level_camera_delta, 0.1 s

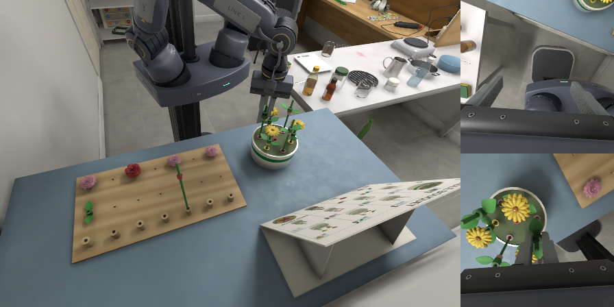R 134 440 544, 0 100 0, -99 0 17, 14. L 193 281 840, 0 100 0, -81 0 -59, 110. Camera 632, 4 76 64, 100 -6 0

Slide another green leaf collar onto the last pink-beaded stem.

R500506500500500500486 L500500500500500500500
